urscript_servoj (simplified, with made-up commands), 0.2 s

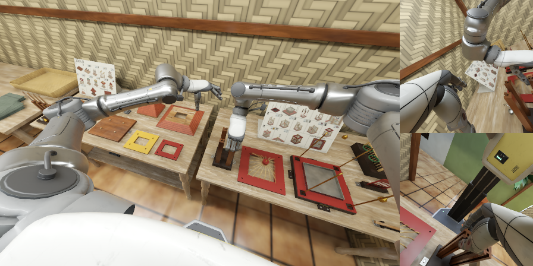R joints 86 30 -86 91 126 -86 -108, 518 -20 221, 0 0 -100, -100 0 0, 18, tips 16 35 136, 26 70 137, 7 69 137, -11 81 131. L joints 45 61 -44 122 61 -44 18, 640 147 332, 22 -26 -94, -60 72 -34, 104, tips 9 10 133, 25 -112 135, 6 -113 135, -11 -113 131. Torso joints 819. Base. Camera 130 26 733, 61 20 -77, 31 -95 0
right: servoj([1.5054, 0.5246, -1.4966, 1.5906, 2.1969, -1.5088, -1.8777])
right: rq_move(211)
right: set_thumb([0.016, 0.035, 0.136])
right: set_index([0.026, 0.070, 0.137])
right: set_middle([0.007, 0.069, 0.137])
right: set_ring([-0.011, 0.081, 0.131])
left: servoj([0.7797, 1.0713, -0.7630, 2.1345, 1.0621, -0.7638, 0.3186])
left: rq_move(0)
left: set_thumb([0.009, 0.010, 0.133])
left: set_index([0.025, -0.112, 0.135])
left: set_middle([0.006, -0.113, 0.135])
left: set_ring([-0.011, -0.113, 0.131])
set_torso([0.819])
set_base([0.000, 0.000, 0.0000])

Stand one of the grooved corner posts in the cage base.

right: servoj([1.5489, 0.5525, -1.4845, 1.6080, 2.2444, -1.5203, -1.8563])
right: rq_move(248)
right: set_thumb([0.020, 0.057, 0.130])
right: set_index([0.025, 0.060, 0.135])
right: set_middle([0.007, 0.060, 0.134])
left: servoj([0.7781, 1.0710, -0.7632, 2.1353, 1.0598, -0.7633, 0.3191])
left: set_middle([0.007, -0.113, 0.135])
set_torso([0.820])
set_base([0.000, 0.000, -0.0001])
